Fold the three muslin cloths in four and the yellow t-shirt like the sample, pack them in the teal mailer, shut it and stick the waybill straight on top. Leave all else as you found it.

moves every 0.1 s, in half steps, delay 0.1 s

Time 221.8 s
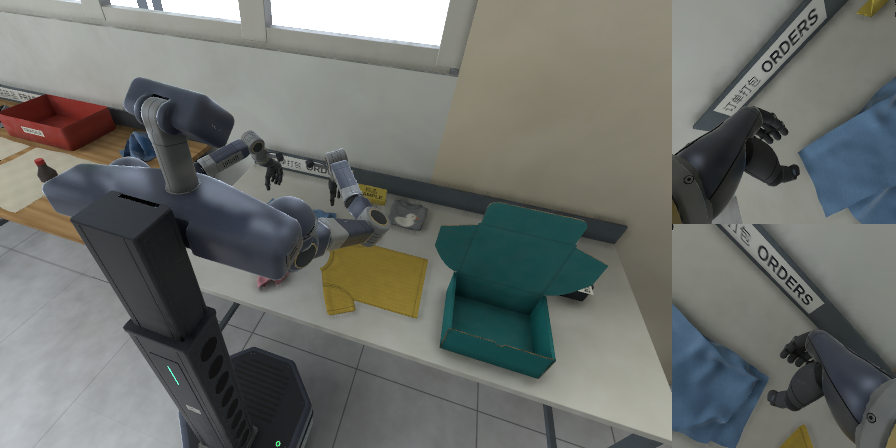C541 R506707526496599484519517597055t515511625i521582625m504582625r487582621l472584609e531665436 L442707549493599484454483413050t515486625i521421626m504421625r487420622l472419610e370671491

R496470480506480501500 L494470491505520495500
R493472477508480500500 L494470491505520495500
R492474471508480500500 L493472487507520494500
R491476467508480500500 L493476485507520494500
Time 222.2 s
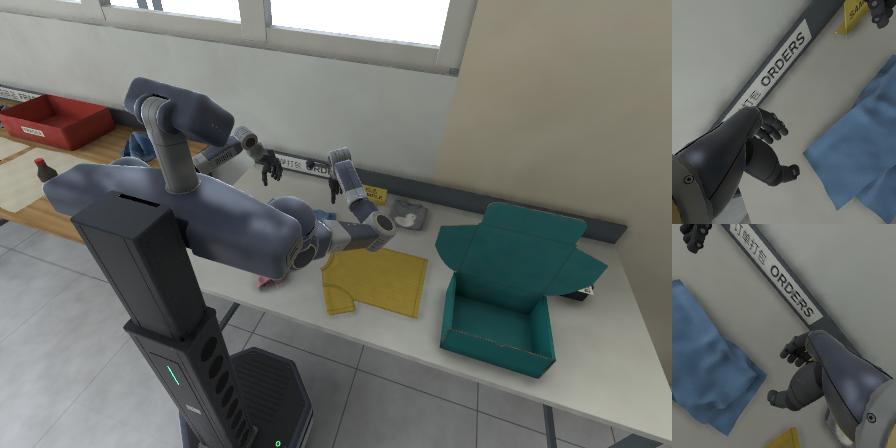C541 R505701522498599489503511599055t515511625i521582625m504582625r487582621l472584609e535665432 L441701548495599490440489421050t515486625i521421626m504421625r487420622l472419610e366670490

R490476463506480501500 L492478481505520495500
R487478460506480501500e518504469 L489478480505520497500
R486482456506480501500e517506466 L489480476505520497500
R485484452508480500500e515512464 L490484474505520495500
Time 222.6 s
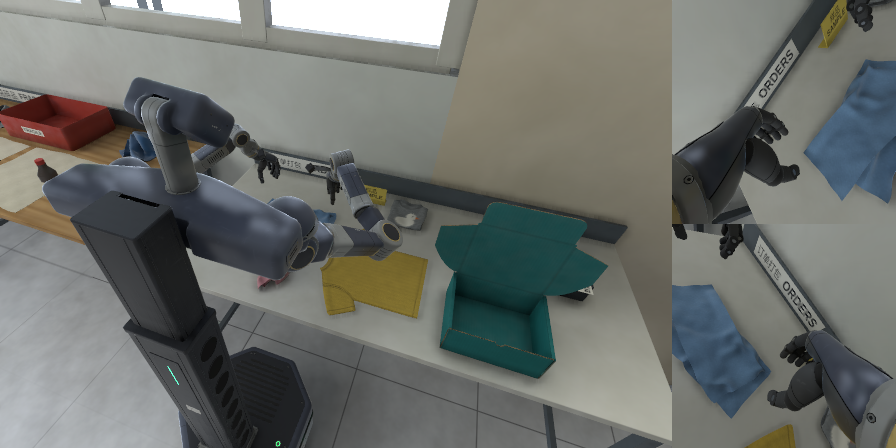C541 R502696513500600495486505599055t515511625i521582625m504582625r487582621l472584609e539667423 L439696543497600496427495432050t515486625i521421626m504421625r487420622l472419610e360672488

R483488452506482501500e511514465 L490488474505518495500
R484492456504484501500 L490490474503514495500
R488494464504488499500 L491494479503512497500
R492496473502492500500 L493498485502508498500
